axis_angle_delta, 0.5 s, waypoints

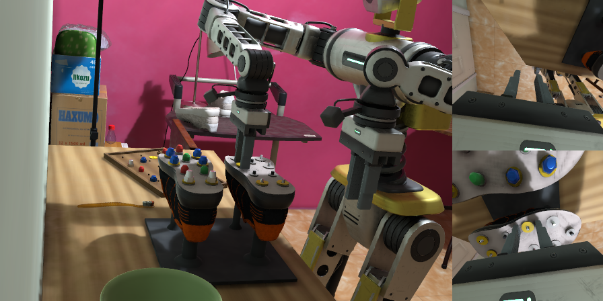R 359 -7 984, 1 1 -100, -13 -99 -1, 32. L 330 359 1047, 0 0 -100, -14 -99 0, 30. Base. Camera 892 1043 1350, -41 -87 -28, -91 39 12

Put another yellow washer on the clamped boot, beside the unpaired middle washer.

right position: 0.0 -0.1 1.7; gripper: 3.2
base: 0.0 0.0 0.0
